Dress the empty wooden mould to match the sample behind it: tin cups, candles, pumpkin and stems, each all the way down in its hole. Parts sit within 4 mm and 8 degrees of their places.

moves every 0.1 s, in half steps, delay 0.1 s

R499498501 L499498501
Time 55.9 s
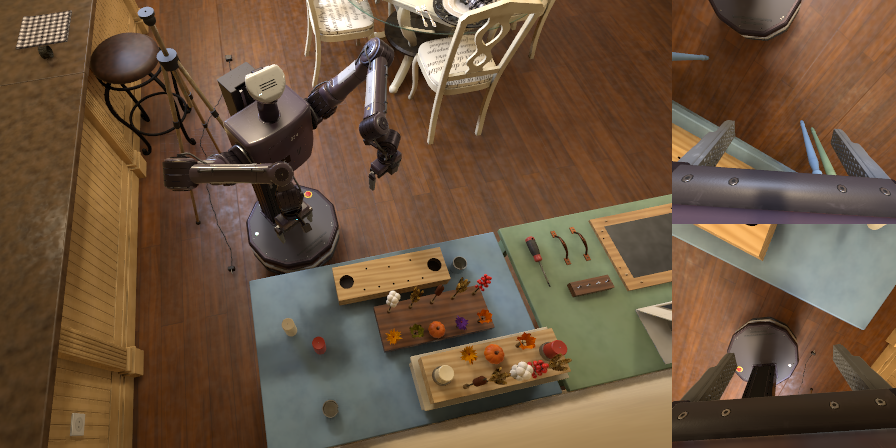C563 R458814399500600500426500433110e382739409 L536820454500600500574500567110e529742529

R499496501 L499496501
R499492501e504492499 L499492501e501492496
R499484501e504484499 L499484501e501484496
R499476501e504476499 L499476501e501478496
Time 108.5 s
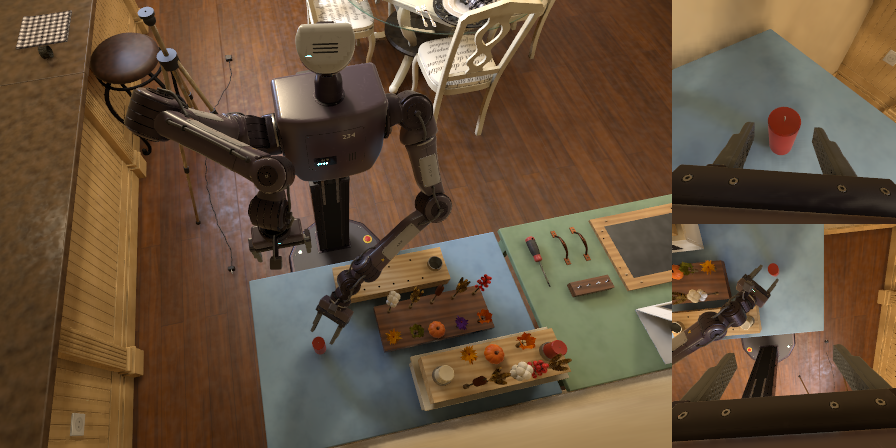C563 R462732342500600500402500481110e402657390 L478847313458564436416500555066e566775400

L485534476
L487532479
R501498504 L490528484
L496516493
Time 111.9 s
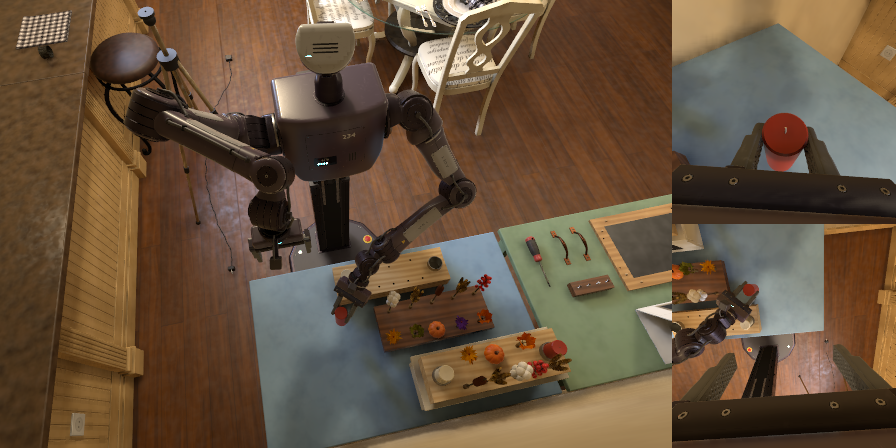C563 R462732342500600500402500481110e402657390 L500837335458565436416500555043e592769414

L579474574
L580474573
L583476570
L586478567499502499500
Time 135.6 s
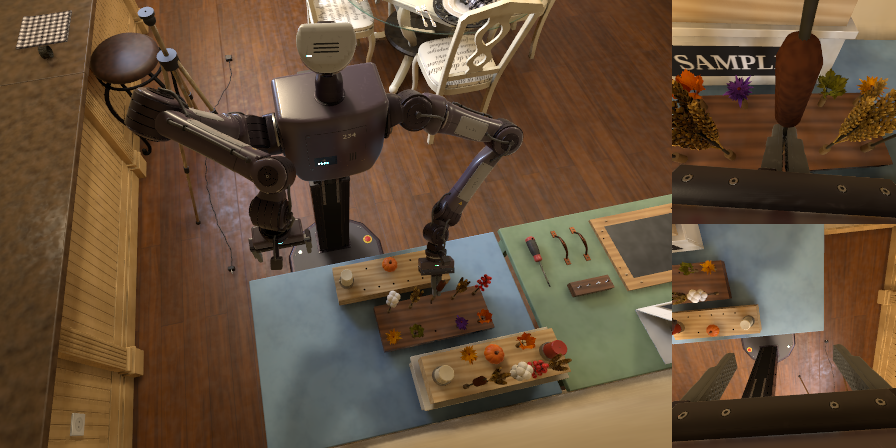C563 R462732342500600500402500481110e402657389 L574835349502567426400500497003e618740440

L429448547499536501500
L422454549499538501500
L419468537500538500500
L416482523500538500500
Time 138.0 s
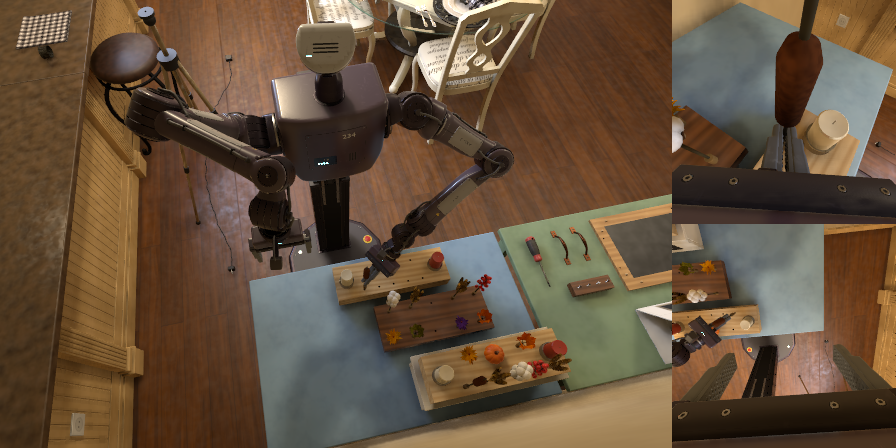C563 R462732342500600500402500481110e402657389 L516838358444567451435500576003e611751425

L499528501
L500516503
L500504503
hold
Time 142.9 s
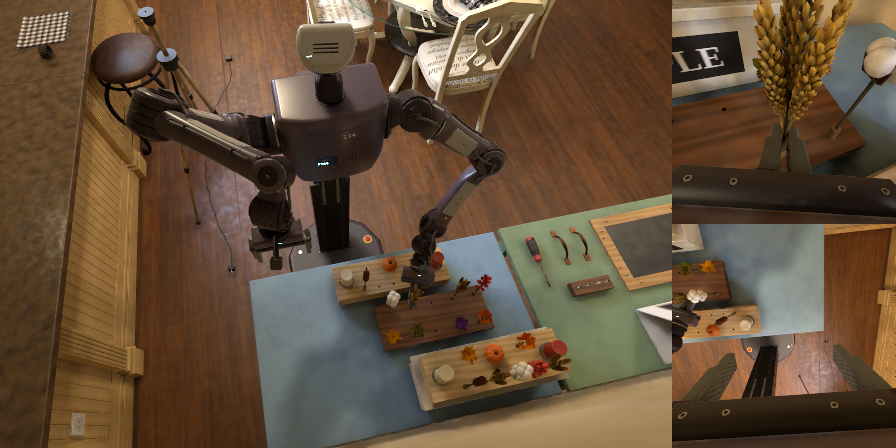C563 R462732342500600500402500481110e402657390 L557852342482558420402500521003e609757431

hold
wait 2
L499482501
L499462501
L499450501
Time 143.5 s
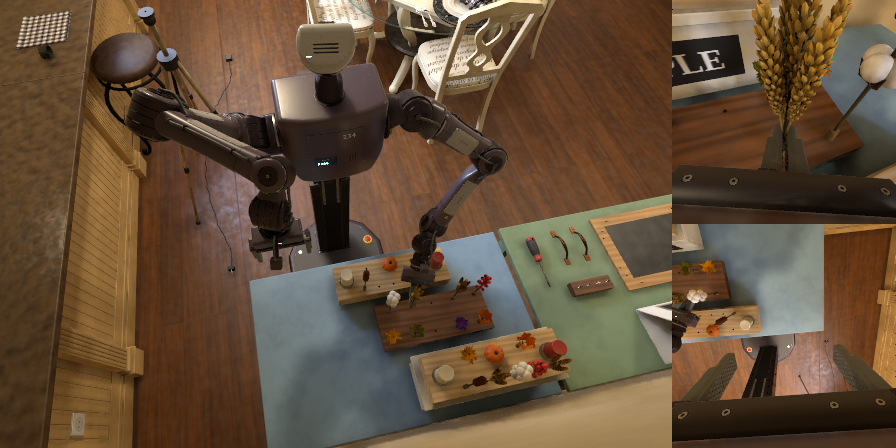C563 R462732342500600500402500481110e402657390 L557847342482558420402500521003e611754432

L500448506500498500500
L510450521500488500500
L518452538500476500500
L525452554497470500500
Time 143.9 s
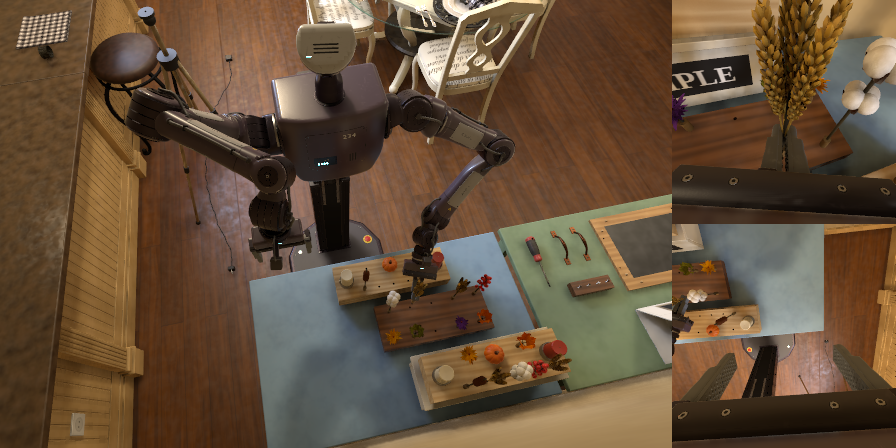C563 R462732342500600500402500481110e402657390 L560837346490558419401500512003e615748437

L529454561499468499500
L529464561500468500500
L525476557500470500500
L526496553499472499500
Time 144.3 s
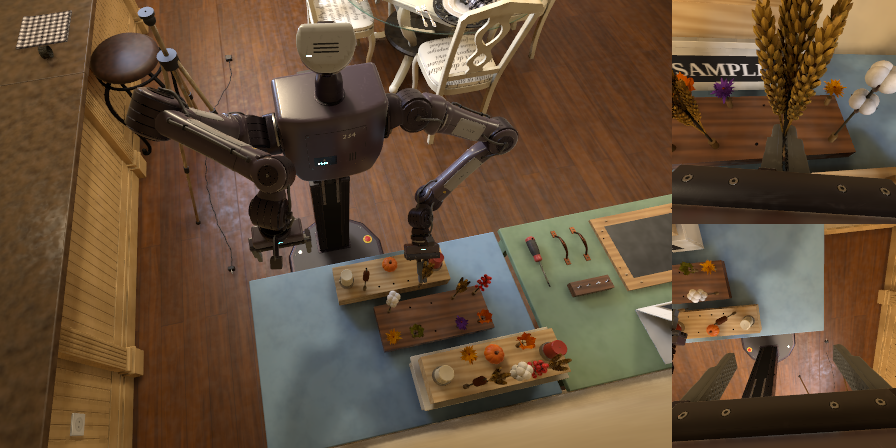C563 R462732342500600500402500481110e402657389 L566829359509558419401499489003e616746444

L528514548499472499500
L521524538499476499500
L512526527499482499500
L506516514
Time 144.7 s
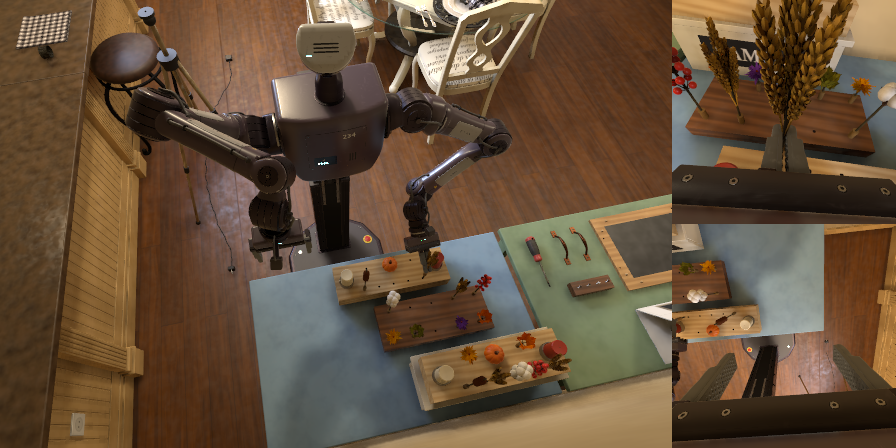C563 R462732342500600500402500481110e402657389 L571834368524557422404500471003e613752445

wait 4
L497498500
hold
hold
hold
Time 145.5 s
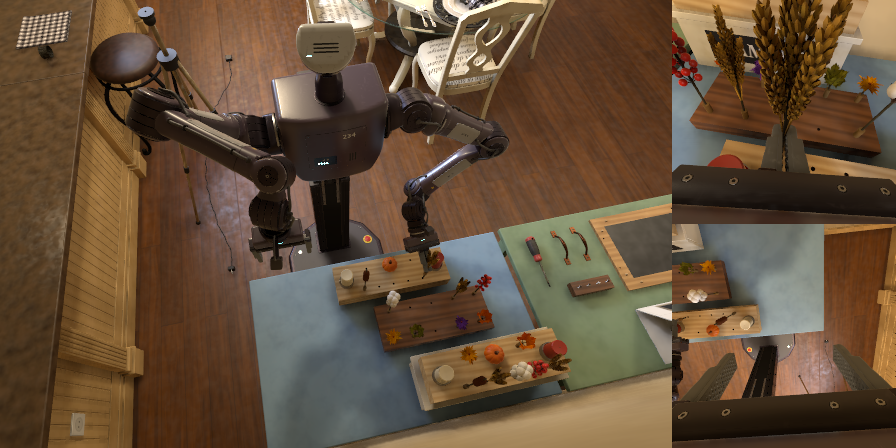C563 R462732342500600500402500481110e402657389 L571834367524557422404500471003e613753445

L499506501
L499512501
L497516503
L497518503
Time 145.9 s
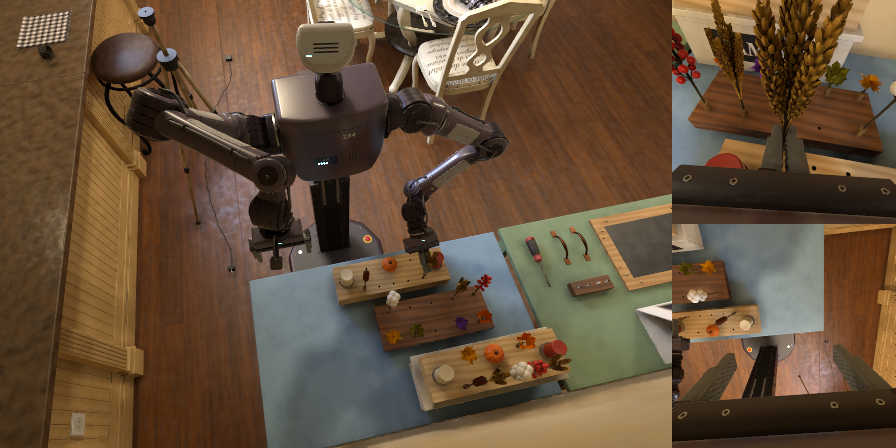C563 R462732342500600500402500481110e402657389 L571838367524557421404500471003e612754444

L499524501
L499528501e493512487
L499530501
L499526501
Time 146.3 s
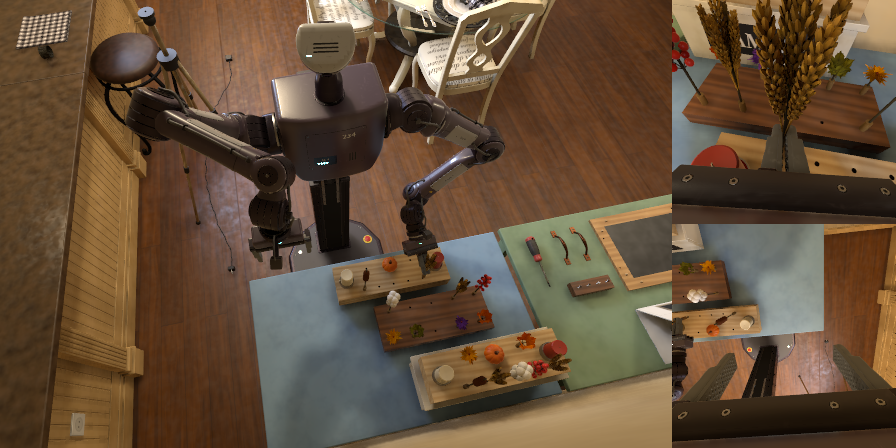C563 R462732342500600500402500481110e402657389 L571843367524557421404500471003e610757443

L499516501
hold
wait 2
L499498501500500500517
hold
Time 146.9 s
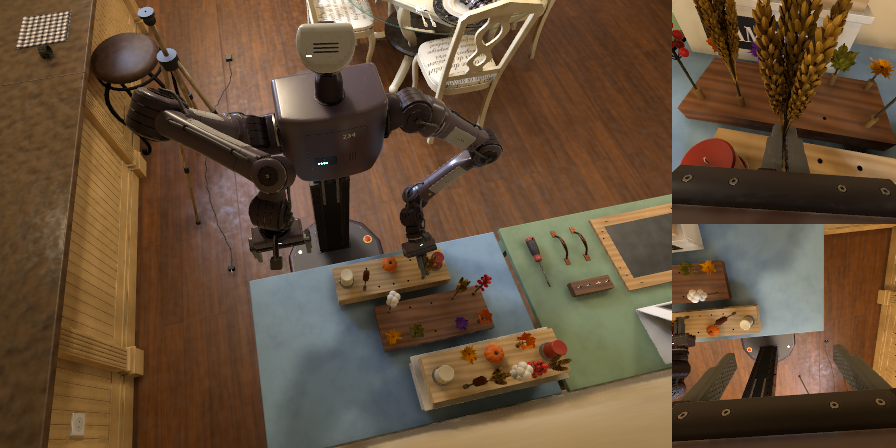C563 R462732342500600500402500481110e402657389 L571845367524557422404500471003e609758442

hold
hold
hold
hold
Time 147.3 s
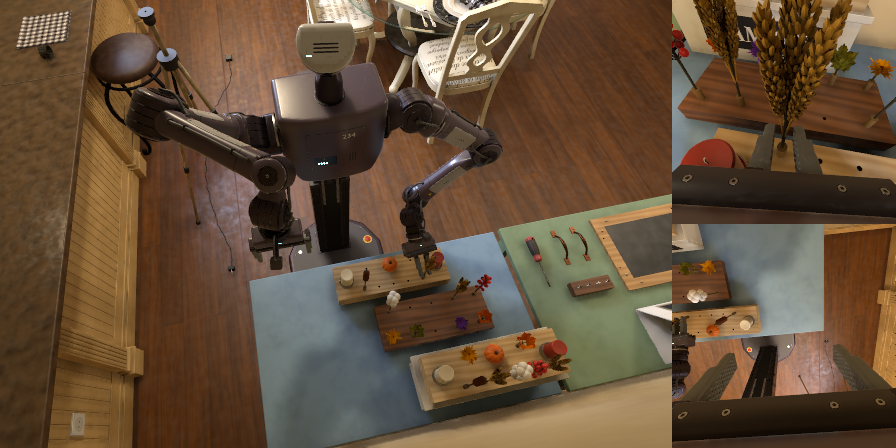C563 R462732342500600500402500481110e402657389 L571845367524557422404500471020e609758442

hold
hold
hold
hold
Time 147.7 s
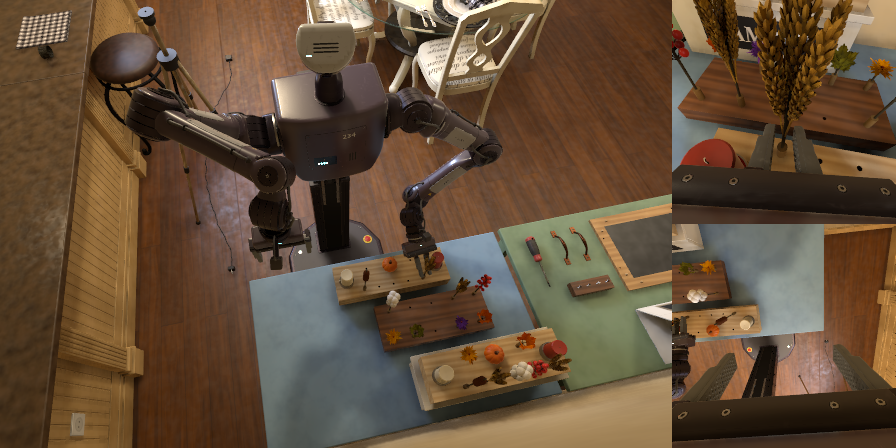C563 R462732342500600500402500481110e402657389 L571845367524557422404500471020e609758442

hold
hold
hold
hold
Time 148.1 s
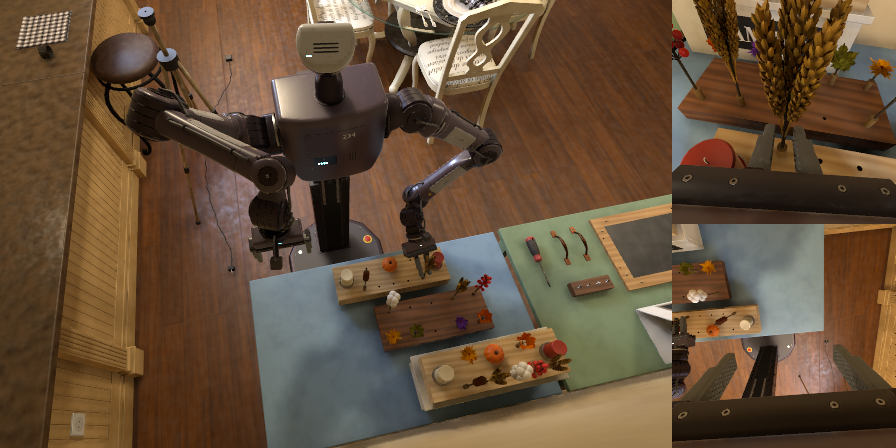C563 R462732342500600500402500481110e402657389 L571845367524557422404500471020e609758442

hold
hold
hold
hold
L494486517
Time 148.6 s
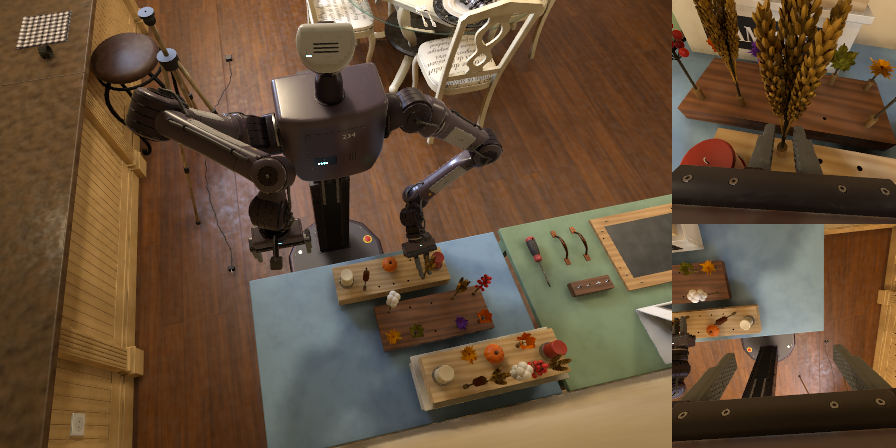C563 R462732342500600500402500481110e402657389 L571845367524557422404500471020e609758442

L488474534500500500506
L484468547
L476466546501504501500
L452470531507512501500
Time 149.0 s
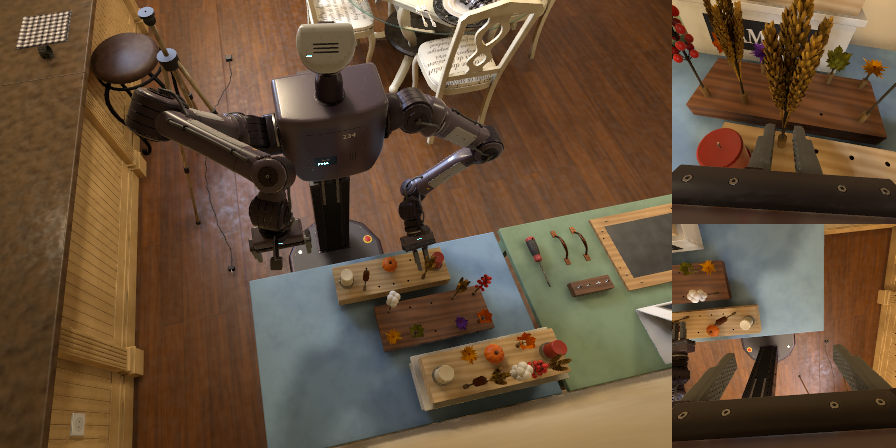C563 R462732342500600500402500481110e402657389 L569840375523558422404500472020e611756446

L428480512513518502500
L414494486513524502500
L411506461510530502500
L426516436504534501500
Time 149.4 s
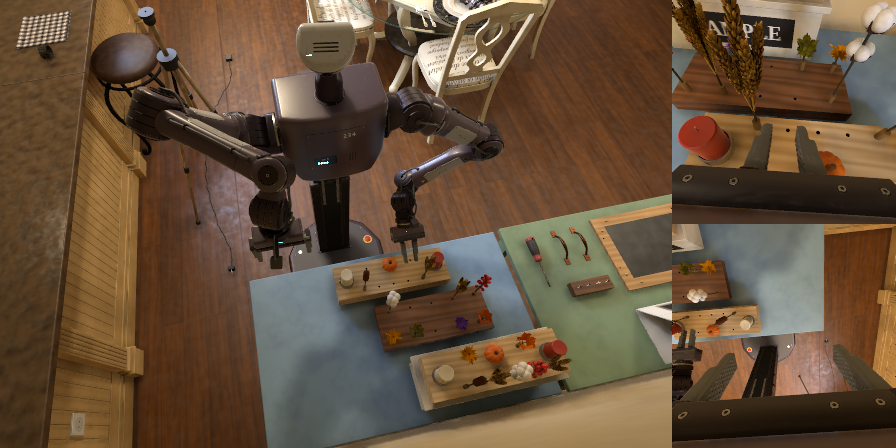C563 R462732342500600500402500481110e402657389 L553837375510565424401500487026e610758443

L446522419496536501500e498502455
L464524409490534501500e496500450
L477524408487530501500
L485522425489524503500
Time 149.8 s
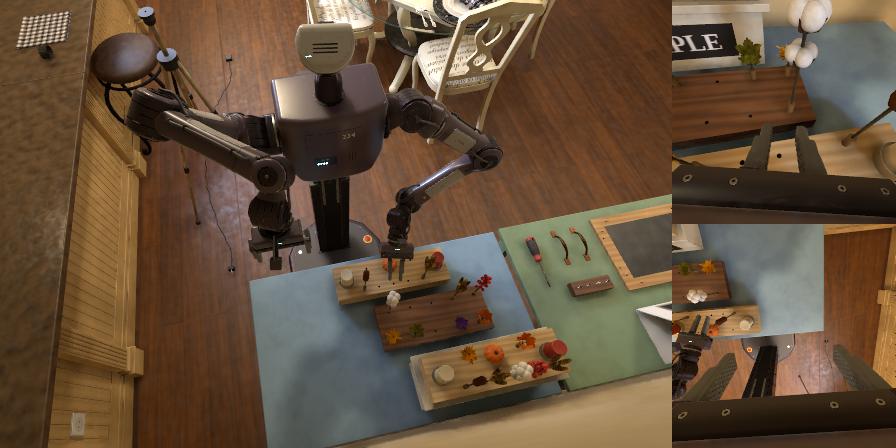C563 R462732342500600500402500481110e402657389 L541843354489560421401501514026e608759434

L491518450494516503500
L496510476
L499502496499502501500
hold
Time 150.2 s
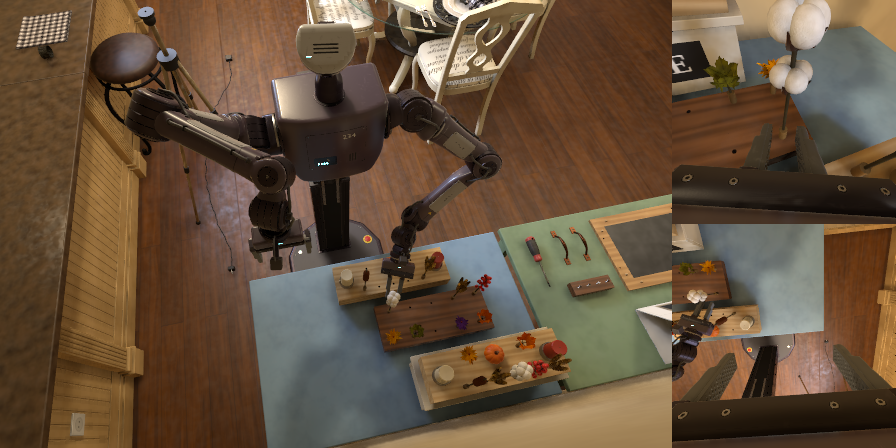C563 R462732342500600500402500481110e402657390 L540845347482558420402499522026e607760430

L500500503
L499500499
L497506489
L496514482499500499500
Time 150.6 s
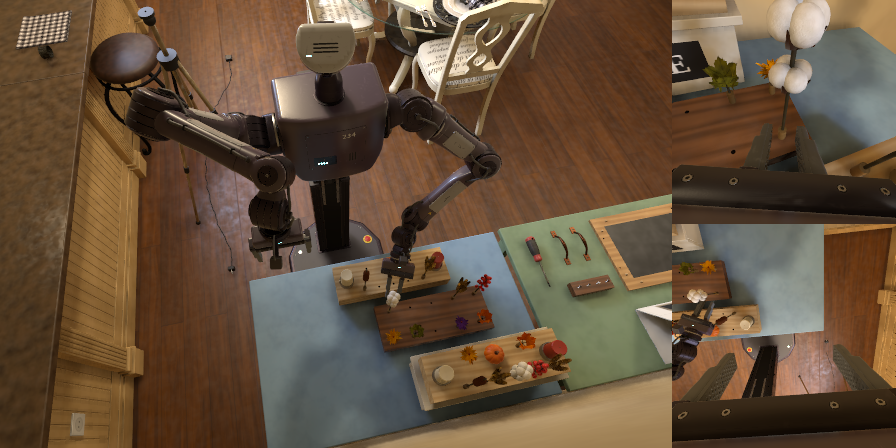C563 R462732342500600500402500481110e402657389 L540846347482558420402499522026e606760430

L495520474
L493522470
L495518472
L493514479
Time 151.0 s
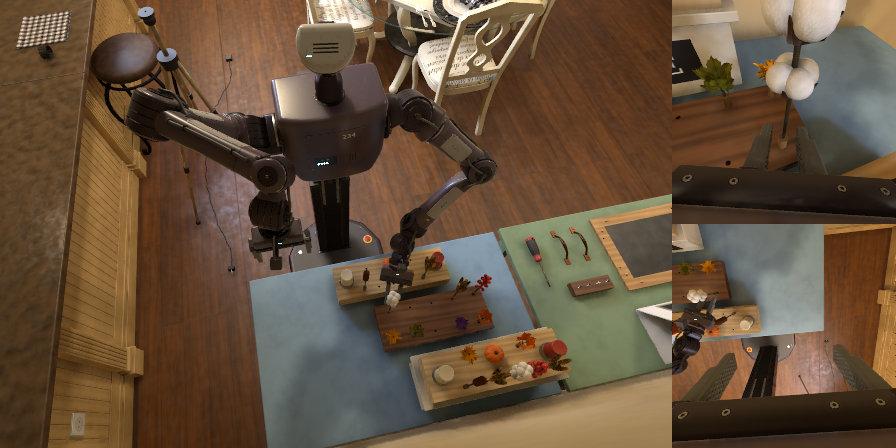C563 R462732342500600500402500481110e402657389 L538851340482557420402500522026e602764426

L496508487
hold
hold
L499498504500500500474
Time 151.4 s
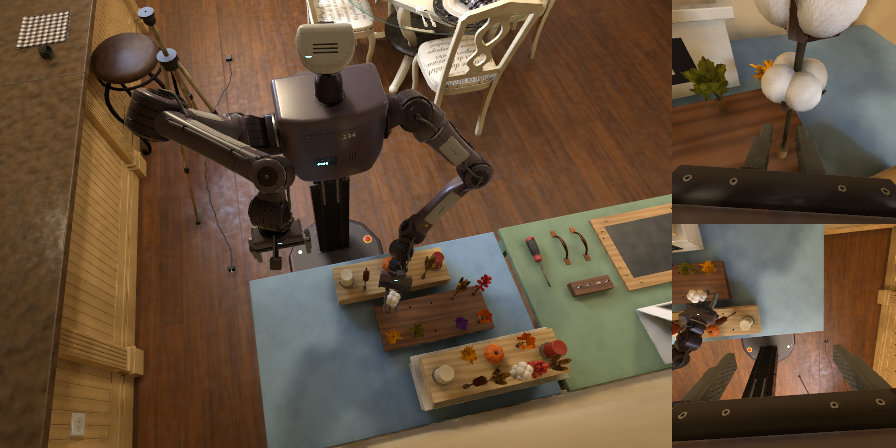C563 R462732342500600500402500481110e402657390 L538852338482557420402500522026e601765425

hold
hold
hold
hold
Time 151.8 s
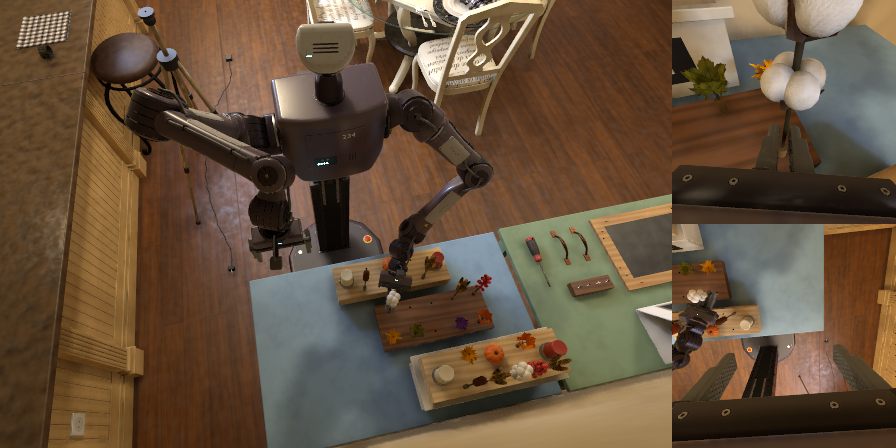C563 R462732342500600500402500481110e402657390 L538852338482557420402500522003e601765425

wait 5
L500500503
hold
hold
L500482503
L500466503
L501454501
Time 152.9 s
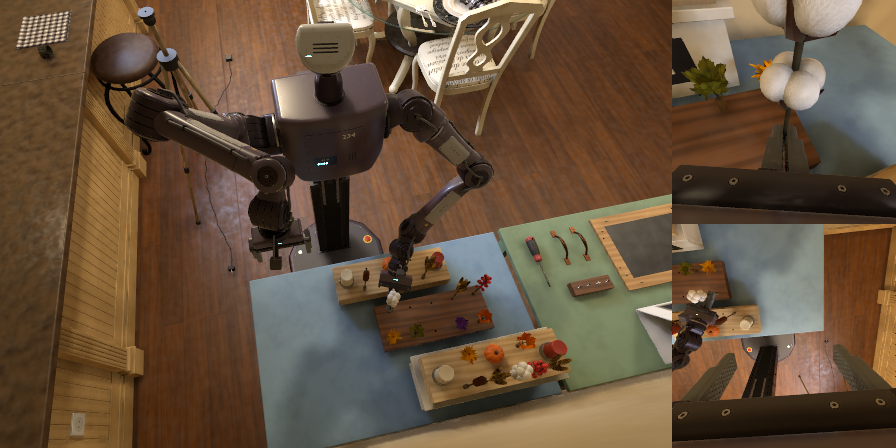C563 R462732342500600500402500481110e402657390 L538849338482557420402500522003e603763426

L501450504
L505448523500498500500
L509448547499494499500
L514452568499492499500
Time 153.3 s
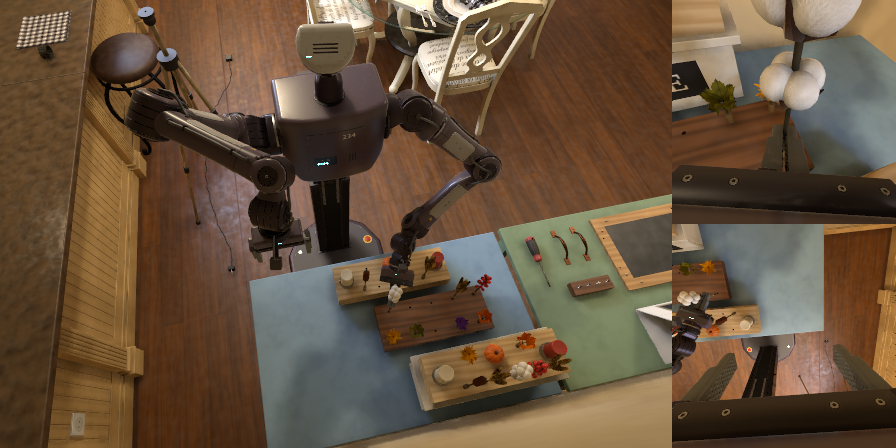C563 R462732342500600500402500481110e402657390 L539839341483557420402500520003e608758430

L516456577
L513472574500502500500
L511490565500510500500
L508510545
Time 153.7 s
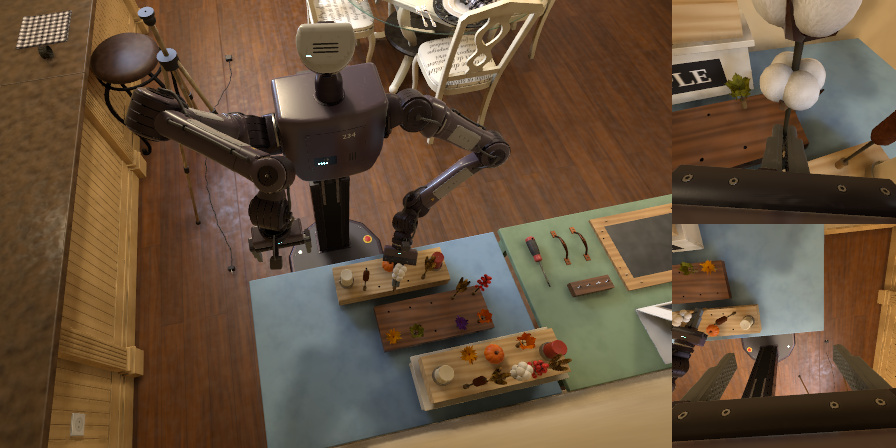C563 R462732342500600500402500481110e402657389 L543831359483558420402501521003e614751439

L504524530500504500500
L503516514
hold
L497500503
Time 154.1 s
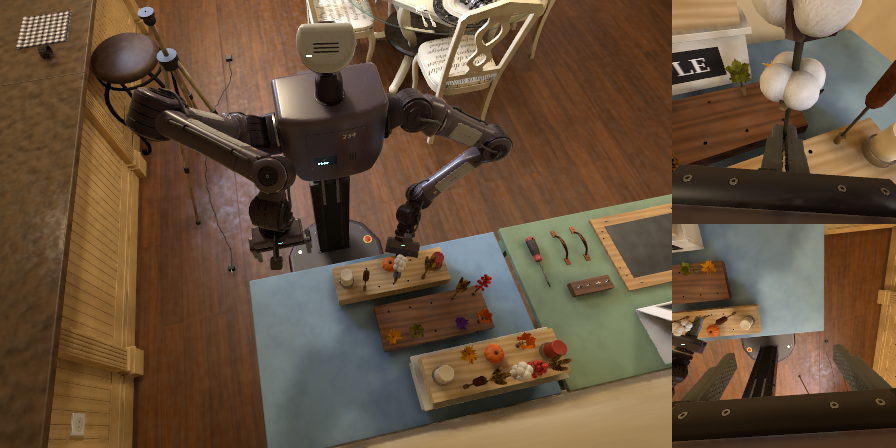C563 R462732342500600500402500481110e402657389 L544835362482558420403501523003e614751441

L497500503
hold
hold
L499506501499500501500
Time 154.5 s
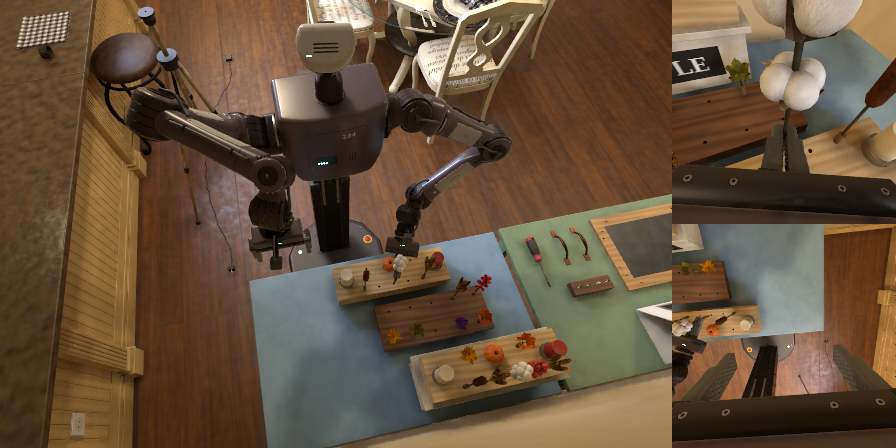C563 R462732342500600500402500481110e402657389 L543835362482558420403501523003e613751440

L497514500
L497516500e496508487
L499518501
L501522501
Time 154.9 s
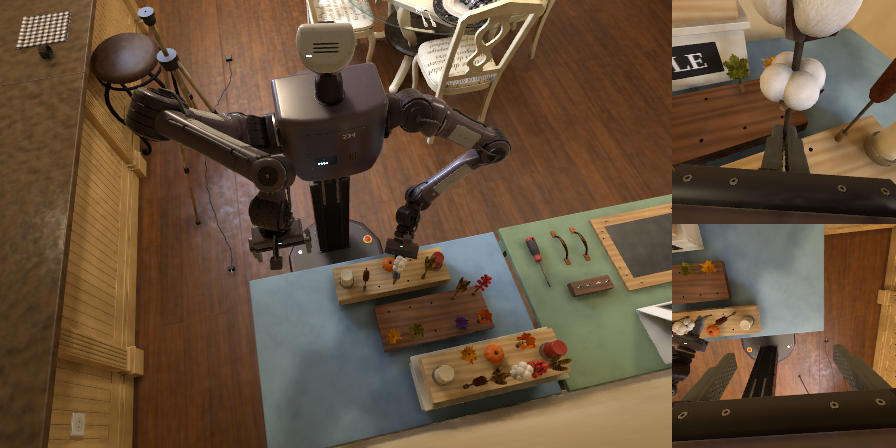C563 R462732342500600500402500481110e402657389 L543839362481557420403500523003e612753439

L500528503
L499530501
L499528501
L499516501
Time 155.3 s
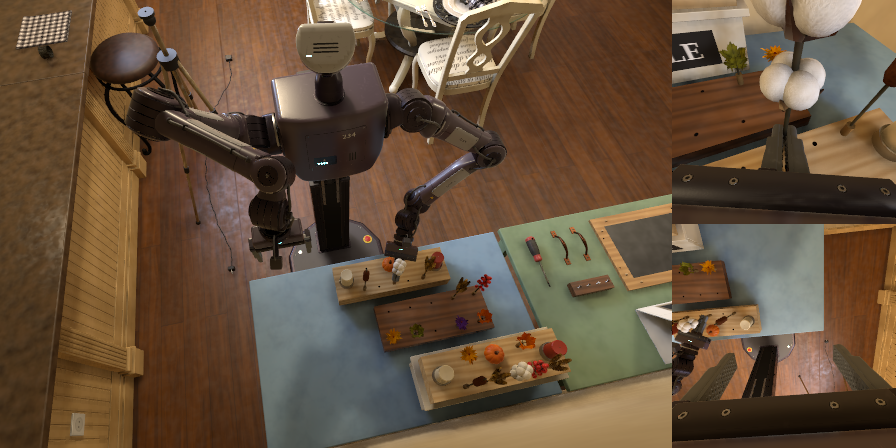C563 R462732342500600500402500481110e402657389 L543845362481557420403500523003e610756438

hold
hold
L499500501500500500518
hold
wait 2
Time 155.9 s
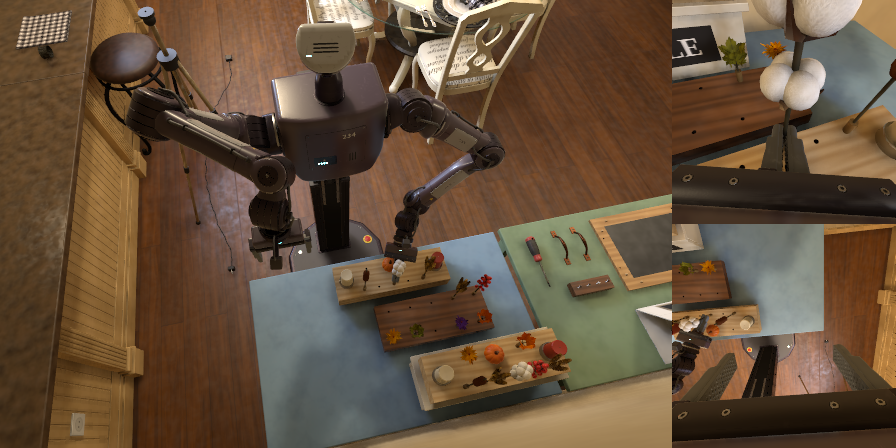C563 R462732342500600500402500481110e402657389 L543846362482557420403500523021e610757438

hold
hold
hold
hold
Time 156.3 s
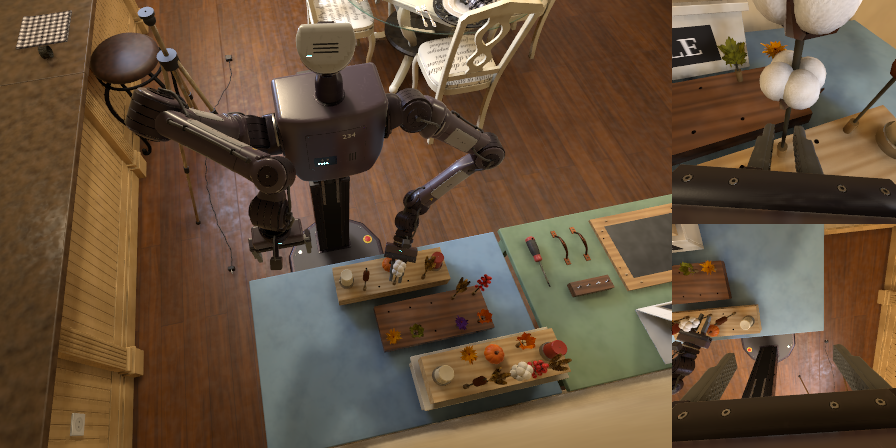C563 R462732342500600500402500481110e402657389 L543846362481557420403500523021e610757438

hold
L499498501
hold
L501492510
L505480526
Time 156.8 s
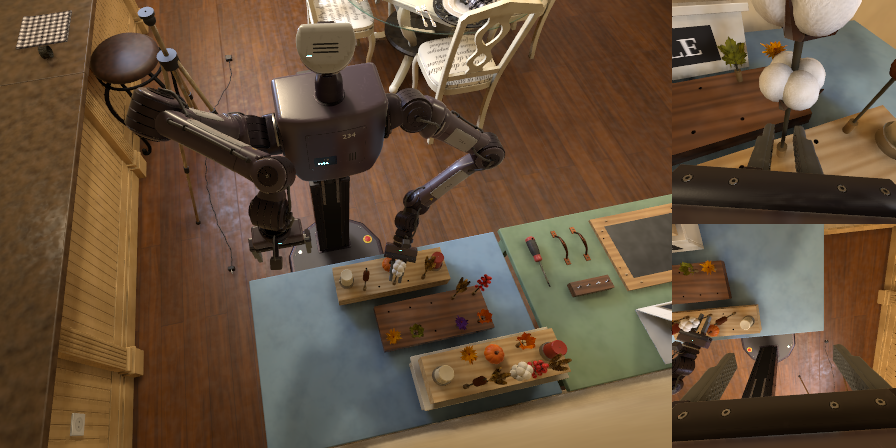C563 R462732342500600500402500481110e402657389 L544845363481557420403500523021e610756438

L510472541500500500505
L512466550
L529468555504494499500
L555474558510488499500
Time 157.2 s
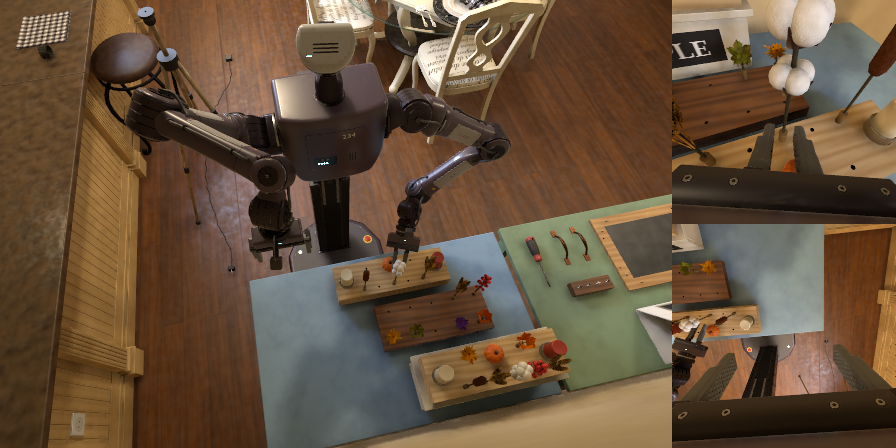C563 R462732342500600500402500481110e402657389 L548838373483559421402500521021e614749444

L574478556513482499500
L587480552514480497500
L594480545513480499500
L599478535508480500500
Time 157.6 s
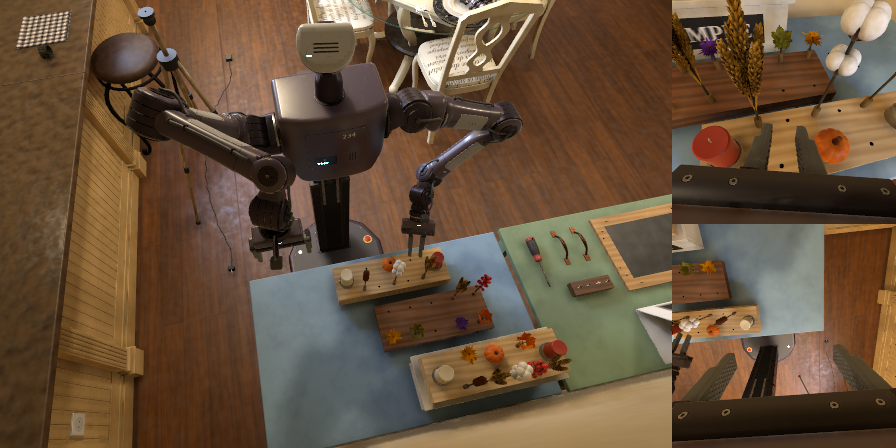C563 R462732342500600500402500481110e402657389 L570833385496567426400499505026e619733452

L600480519504480499500
L600484502500484500500
L601494483496490499500
L596506467493496499500
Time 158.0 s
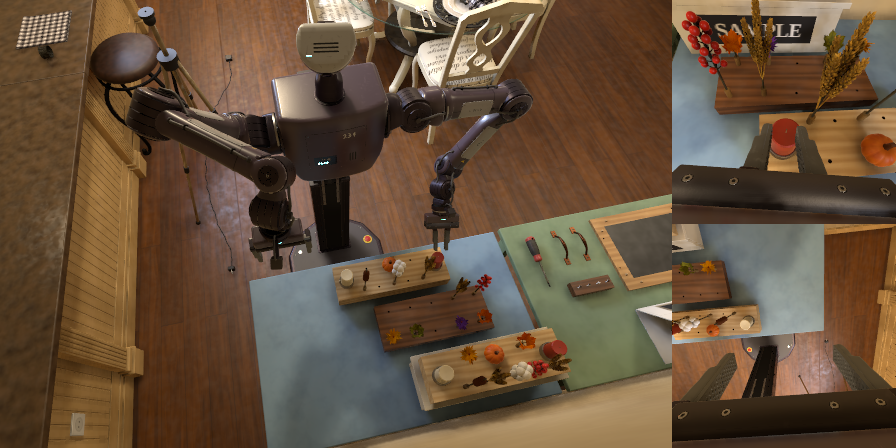C563 R462732342500600500402500481110e402657389 L590831384504567426400500495026e621721457

L588518456489500500500
L582528450487504498500
L573538443490506498500
L566544441490508498500
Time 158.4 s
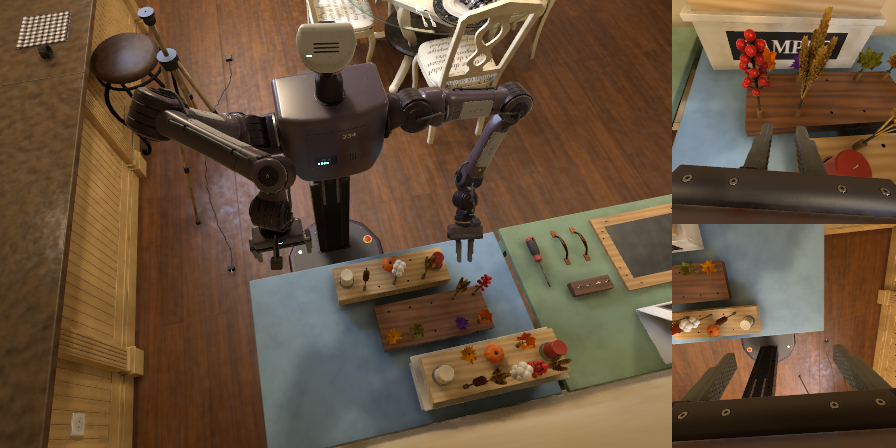C563 R462732342500600500402500481110e402657389 L610839371501560420400500498026e621726454

L551540447492508500500
L533532459496504499500
L516520476499502499500e496526476
L503508492
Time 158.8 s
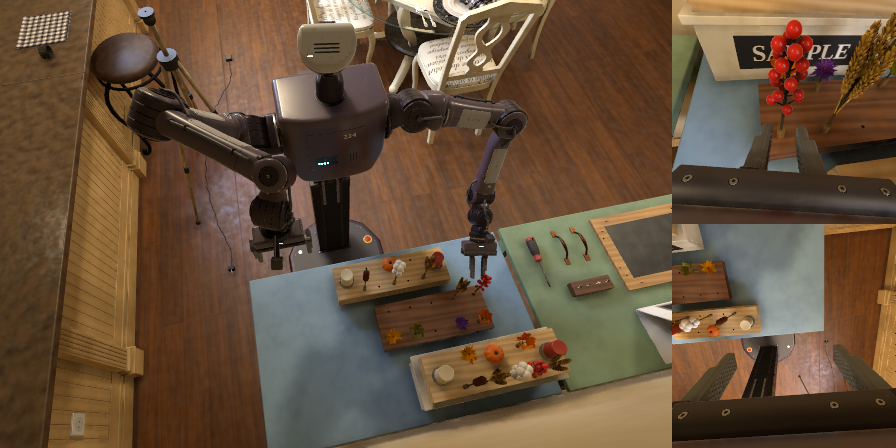C563 R462732342500600500402500481110e402657390 L617845363498557418400499502026e619735448

hold
hold
hold
hold
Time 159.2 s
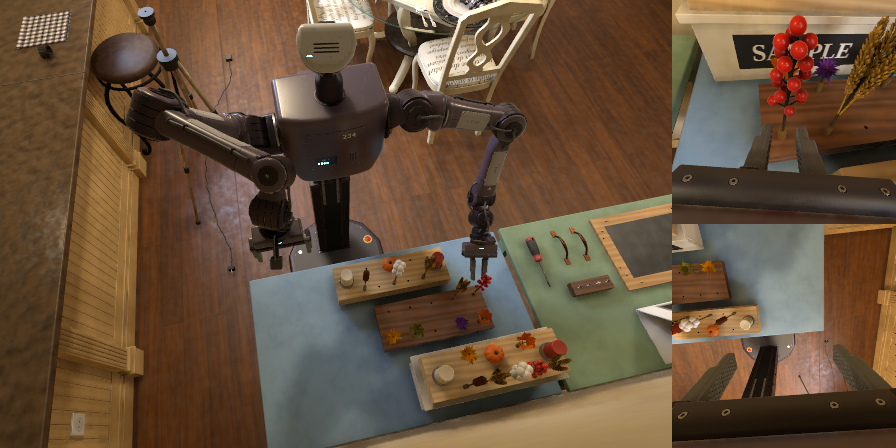C563 R462732342500600500402500481110e402657390 L617845363499557418400500502026e619735448

L497506491
L497514480
L497518472
L497520469499498499500
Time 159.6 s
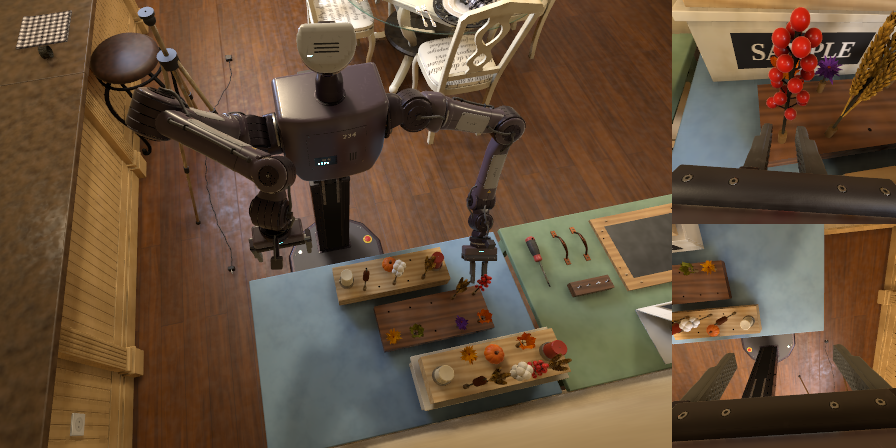C563 R462732342500600500402500481110e402657389 L617849359498557418400500502026e618739445

L497518472
L499516479
L500508489
hold
